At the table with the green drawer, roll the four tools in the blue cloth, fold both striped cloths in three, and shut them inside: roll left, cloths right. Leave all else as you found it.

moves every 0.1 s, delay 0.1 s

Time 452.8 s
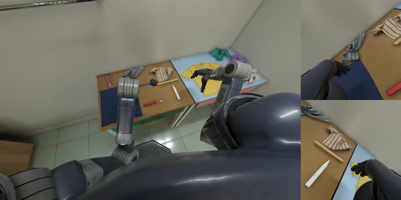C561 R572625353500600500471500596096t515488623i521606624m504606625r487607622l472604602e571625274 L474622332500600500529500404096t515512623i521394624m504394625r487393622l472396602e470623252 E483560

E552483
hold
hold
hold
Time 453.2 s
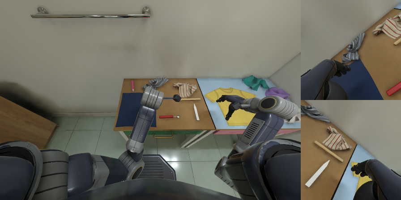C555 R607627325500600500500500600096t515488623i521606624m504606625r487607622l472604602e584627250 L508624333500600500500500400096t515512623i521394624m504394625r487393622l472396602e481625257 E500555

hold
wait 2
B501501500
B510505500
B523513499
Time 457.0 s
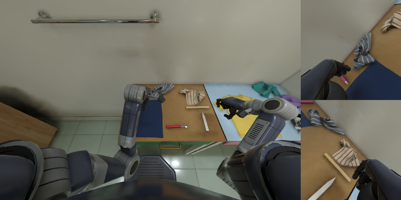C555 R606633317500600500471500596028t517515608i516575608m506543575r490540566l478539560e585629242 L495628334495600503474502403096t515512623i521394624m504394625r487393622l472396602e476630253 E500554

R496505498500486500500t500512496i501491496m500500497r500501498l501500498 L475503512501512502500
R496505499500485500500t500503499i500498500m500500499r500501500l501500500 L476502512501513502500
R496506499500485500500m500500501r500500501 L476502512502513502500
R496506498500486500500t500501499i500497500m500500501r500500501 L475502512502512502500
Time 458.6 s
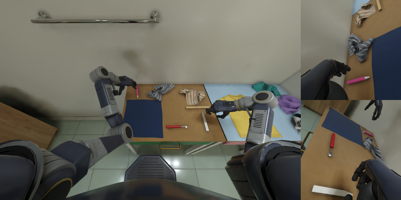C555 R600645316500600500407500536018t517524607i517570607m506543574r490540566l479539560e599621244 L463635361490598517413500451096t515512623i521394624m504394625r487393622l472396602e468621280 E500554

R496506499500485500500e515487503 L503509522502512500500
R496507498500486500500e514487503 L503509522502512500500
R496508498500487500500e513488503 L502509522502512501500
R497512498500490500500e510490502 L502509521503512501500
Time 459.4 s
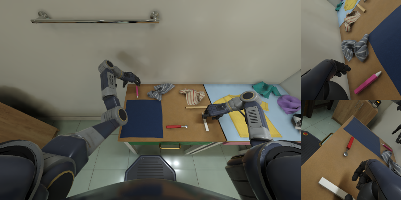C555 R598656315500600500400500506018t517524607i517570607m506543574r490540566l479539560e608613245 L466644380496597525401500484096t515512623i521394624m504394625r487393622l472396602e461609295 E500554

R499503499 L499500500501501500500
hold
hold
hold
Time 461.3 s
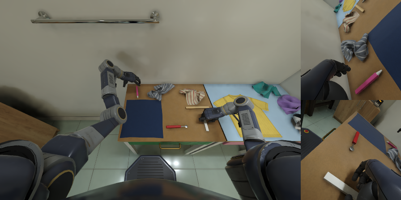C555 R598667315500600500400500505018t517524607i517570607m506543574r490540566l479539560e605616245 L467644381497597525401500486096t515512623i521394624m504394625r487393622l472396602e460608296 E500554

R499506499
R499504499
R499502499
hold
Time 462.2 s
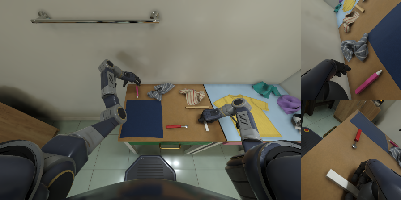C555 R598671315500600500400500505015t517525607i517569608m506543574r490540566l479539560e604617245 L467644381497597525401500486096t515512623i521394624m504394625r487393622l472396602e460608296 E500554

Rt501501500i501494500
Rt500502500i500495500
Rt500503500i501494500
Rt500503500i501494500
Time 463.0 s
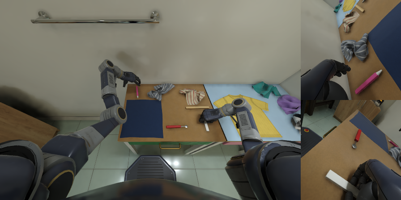C555 R598671315500600500400500505006t517530607i518559608m506543573r490540565l479539559e604617245 L467644381497597525401500486096t515512623i521394624m504394625r487393622l472396602e460608297 E500554

Rm500500497r500500497
Rm500500497l501500498
Rm500500497r500500497l500500498
hold
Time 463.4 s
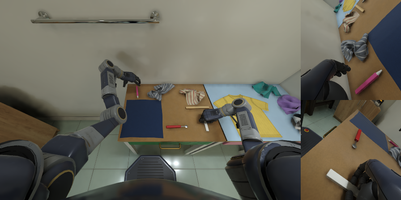C555 R598671315500600500400500505005t518531607i518560609m506543569r490540561l479539556e604617245 L467644381497597525401500486096t515512623i521394624m504394625r487393622l472396602e460608297 E500554

R499497499t500503498i501494497m500500497r500501497l500501498
R499494499
R499492499
R499491499m500501499r499501499l500501499
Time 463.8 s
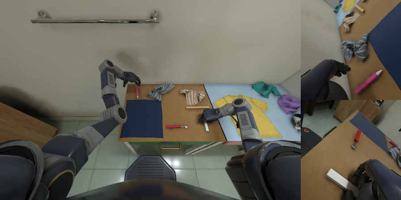C555 R598669315500600500400500505005t518532607i518560609m506543566r490541559l479540554e604617245 L467644381497597525401500486096t515512623i521394624m504394625r487393622l472396602e460608296 E500554

R499490499
R499490500
R499490500
R499490499e505496501
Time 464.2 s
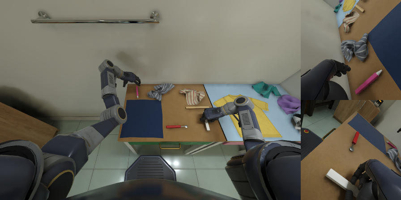C555 R598666315500600500400500505006t518532607i518560609m506544565r490542558l478541553e605616245 L467644381497597525401500486096t515512623i521394624m504394625r487393622l472396602e460608297 E500554

R499491499
R500491499
R499492499
R499493499
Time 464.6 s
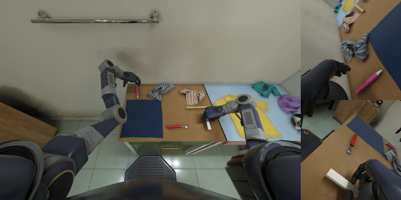C555 R598662315500600500400500505006t518532607i518560609m506544565r490542558l478541553e606615245 L467644381497597525401500486096t515512623i521394624m504394625r487393622l472396602e460608297 E500554

hold
hold
R499499499
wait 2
R494497499500502500500
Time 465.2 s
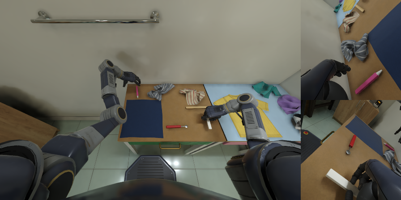C555 R598660315500600500400500505006t518532607i518560609m506544565r490542558l478541553e607614245 L467644381497597525401500486096t515512623i521394624m504394625r487393622l472396602e460608297 E500554

R488495499500504500500
R479491498500508500500
R471488498500511500500t499502499r500501499
R466488499500513500500
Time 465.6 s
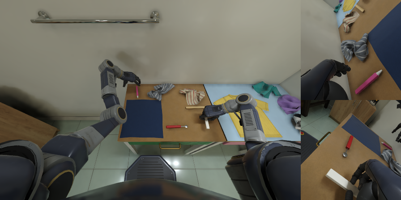C555 R593658315500600500401500512006t518532607i518560609m506544565r490542558l478541553e604617243 L467644381497597525401500486096t515512623i521394624m504394625r487393622l472396602e460608296 E500554

R464490499500514500500e483513489
R463494498500514500500
R464498498500515500500
R465499499500515500500
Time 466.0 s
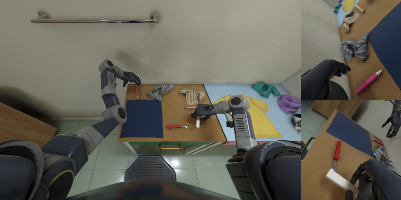C555 R577654315500600500405500532006t518532607i518560609m506544565r490542557l478541553e596623238 L467644381497597525401500486096t515512623i521394624m504394625r487393622l472396602e460608297 E500554

R465499499500515500500
R464500498500515500500 L499499499
R465500498500515500500e462514492
R468500498500513500500e461511493
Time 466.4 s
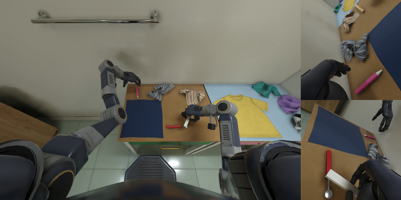C555 R562654315500600500416500554006t518532607i518560609m506544565r490542557l478541553e581631233 L467644381497597525401500486096t515512623i521394624m504394625r487393622l472396602e460608297 E500554

R472500499501512500500e467507493
R472499500501513500500e502498489
R469499499500514500500e530492489
R466501497500514500500e528491494
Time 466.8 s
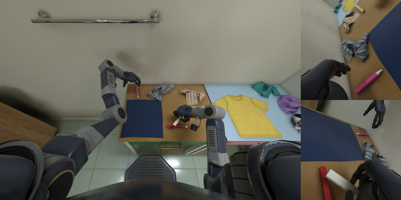C555 R549654316500600500429500570006t518532607i518560609m506544565r490542557l478541553e571633229 L467644381497597525401500486096t515512623i521394624m504394625r487393622l472396602e461608297 E500554

R465501497500515500500e518494501
R464501498500515500500e510498508
R464500499500515501500e502501513
R465500499500516501500e493504515
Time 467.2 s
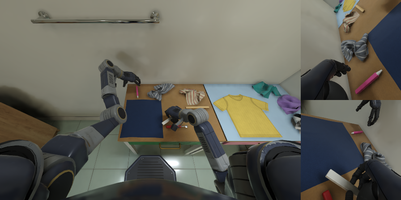C555 R535655315501600500444501583006t518532607i518560609m506544565r490542557l478541553e580631229 L467644381497597525401500486096t515512623i521394624m504394625r487393622l472396602e460608297 E500554

R465500498500516500500e484506515
R465500499501515500500e475508514
R465500499501515500500e463509507
R466501498500515500500
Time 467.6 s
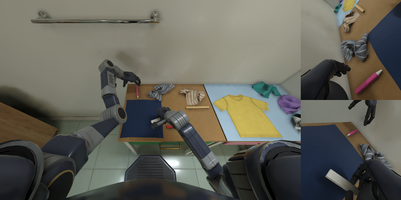C555 R517655315500600500467500595006t518532607i518560609m506544565r490542557l478541553e574633236 L467644381497597525401500486096t515512623i521394624m504394625r487393622l472396602e461608297 E500554

R466501498500515500500
R465504499500513500500
R465508499500510500500
R468511499501508500500
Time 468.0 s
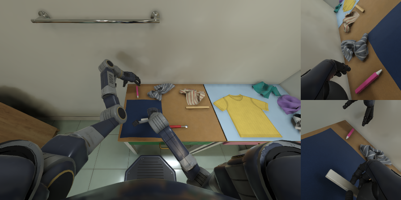C555 R502656315499600499489501599006t518532607i518560609m506544565r490542557l478541553e552636234 L467644381497597525401500486096t515512623i521394624m504394625r487393622l472396602e461608297 E500554

R471512499501506500500e473495496
R478513499501504500500e481496499
R488512499e491498500
R495511498500501500500e498500500
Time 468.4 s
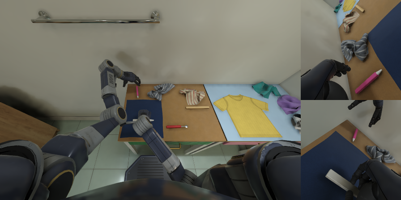C555 R489662315500600500499500600006t518532607i518560609m506544565r490542557l478541553e539634232 L467644381497597525401500486096t515512623i521394624m504394625r487393622l472396602e461608297 E500554

R499511499e502501501
R501511499
R501509499
R500508499
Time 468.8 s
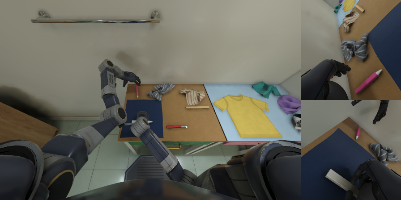C555 R488667315500600500500500600006t518532607i518560609m506544565r490542557l478541553e540634232 L467644381497597525401500486096t515512623i521394624m504394625r487393622l472396602e461608297 E500554

R500506499
hold
R501500499
hold
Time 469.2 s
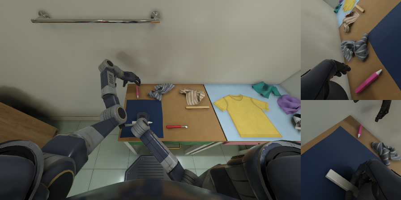C555 R487669315500600500500500600006t518532607i518560609m506544565r490542557l478541553e541634232 L467644381497597525401500486096t515512623i521394624m504394625r487393622l472396602e461608297 E500554

hold
hold
hold
R501500499
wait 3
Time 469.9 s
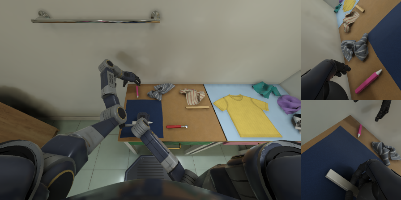C555 R488669315500600500500500600006t518532607i518560609m506544565r490542557l478541553e541634232 L467644381497597525401500486096t515512623i521394624m504394625r487393622l472396602e461608297 E500554

Rt500501500i500498499
Rt500499500i500501500
Rt500498500i500502500
Rt500496500i500503500
R501499499t500495501i500504499
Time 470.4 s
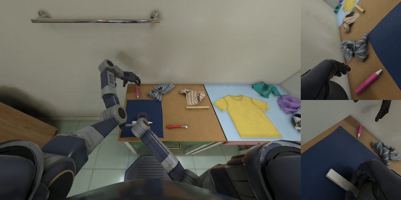C555 R488669315500600500500500600008t518530607i518562609m506544565r490542557l478541553e541634232 L467644381497597525401500486096t515512623i521394624m504394625r487393622l472396602e461608297 E500554

Rt499495500i499507499m500499504r500500502l500500502
Rt499498499i499505499m500500506r500497504
Rm500500506r500498506l501497504
Rm500500505r500500504l501498503
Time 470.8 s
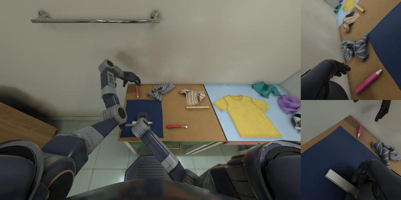C555 R488669315500600500500500600016t517525607i517568608m506544568r490541559l478541554e541634232 L467644381497597525401500486096t515512623i521394624m504394625r487393622l472396602e461608297 E500554

Rr500500504l500500503
Rm500500502r500500502l500500503
Rr500500502l500500502
Rm500500501
Rr500500501
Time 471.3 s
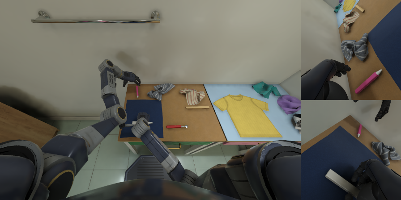C555 R488669315500600500500500600016t517525606i517569608m506544574r490540565l478539559e541634232 L467644381497597525401500486096t515512623i521394624m504394625r487393622l472396602e461608297 E500554

hold
Re496498497
Re491497492
R500500499e487496489
Re485495488
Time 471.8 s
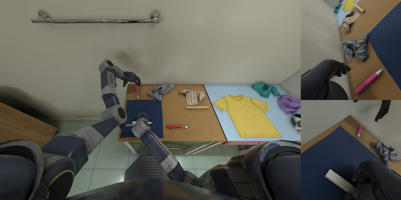C555 R488670315500600500500500600016t517525606i517569608m506544574r490540566l478539559e539634230 L467644381497597525401500486096t515512623i521394624m504394625r487393622l472396602e461608297 E500554

Re483493487
Re482492486
R501499499t500499500i500501500e483492488
R501497499
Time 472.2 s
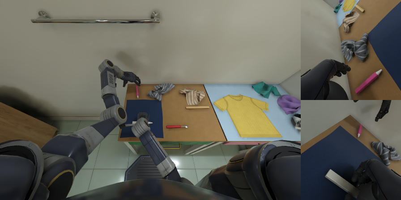C555 R488670315500600500500500600016t517525606i517569608m506544574r490540566l478539559e533631224 L467644381497597525401500486096t515512623i521394624m504394625r487393622l472396602e461608297 E500554

R501493499
R501489499
R503486500
R507485501
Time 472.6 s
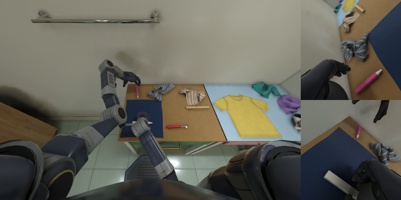C555 R488667315500600500500500600017t517524606i517570608m506544574r490540566l478539559e530629222 L467644381497597525401500486096t515512623i521394624m504394625r487393622l472396602e461608297 E500554

R514485501
R523486503
R530487504
R534487505
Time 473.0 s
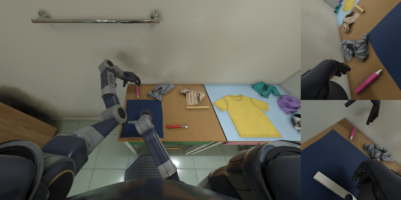C555 R494660316500600500500500600017t517524606i517570608m506544574r490540566l478539559e531630223 L467644381497597525401500486096t515512623i521394624m504394625r487393622l472396602e461608297 E500554

R535488506e518507508
R535489506
R536491507
R536494509
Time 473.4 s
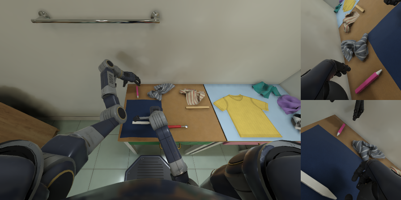C555 R509655319500600500500500600017t517524606i517570608m506544574r490540566l478539559e539633225 L467644381497597525401500486096t515512623i521394624m504394625r487393622l472396602e461608297 E500554

R536497510
R536499511
R535499511
R535499511
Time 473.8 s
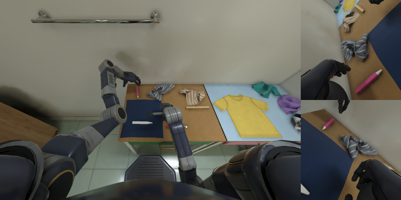C555 R525654324500600500500500600017t517524606i517570608m506544574r490540566l478539559e545634229 L467644381497597525401500486096t515512623i521394624m504394625r487393622l472396602e461608297 E500554

R535499511e536503515
R536500511500499500500e551501516
R537500510e543499513
R534498511
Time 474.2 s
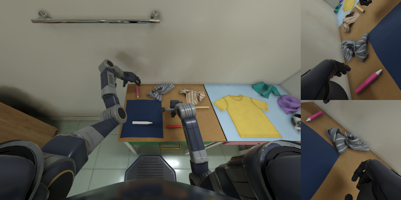C555 R541654329500600500499500600017t517524606i517570608m506544574r490540566l478539559e560636235 L467644381497597525401500486096t515512623i521394624m504394625r487393622l472396602e461608297 E500554

R535499511
R535499511
R535499511
R535498511
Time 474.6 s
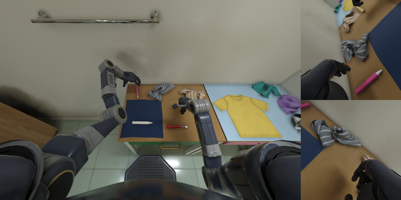C555 R555653334500600499499501600017t517524606i517570608m506544574r490540566l478539559e572634239 L467644381497597525401500486096t515512623i521394624m504394625r487393622l472396602e461608297 E500554

R535499511e526491508
R535499512e526490508
R535500511e522491507
R534502509e518492505
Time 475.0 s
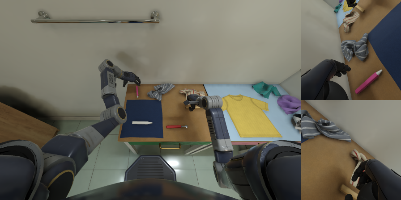C555 R572653340500600500499500600017t517524606i517570608m506544574r490540566l478539559e583630242 L467644381497597525401500486096t515512623i521394624m504394625r487393622l472396602e461608297 E500554

R534504506e515493502
R532508503
R527509500
R518507499
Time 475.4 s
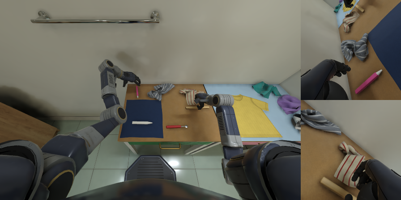C555 R587655343500600499499501600017t517524606i517570608m506544574r490540566l478539559e589627243 L467644381497597525401500486096t515512623i521394624m504394625r487393622l472396602e461608296 E500554

R511504499
hold
hold
hold
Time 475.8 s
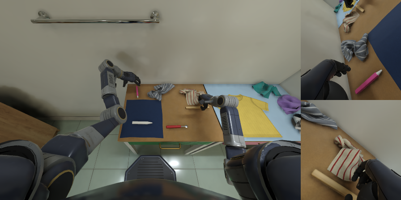C555 R593658343500600500499500600017t517524606i517570608m506544574r490540566l478539559e590627243 L466644381497597525401500486096t515512623i521394624m504394625r487393622l472396602e460608297 E500554

hold
R499500499500499500500
R498500499
R498499499
hold
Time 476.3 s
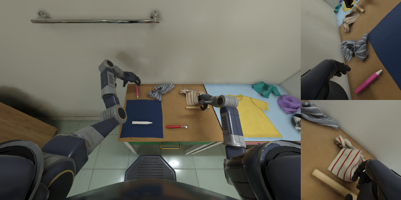C555 R593658343500600500498500600017t517524606i517570608m506544574r490540566l478539559e590627243 L467644381497597525401500486096t515512623i521394624m504394625r487393622l472396602e460608297 E500554

hold
R500502499
R500506500
R500510501
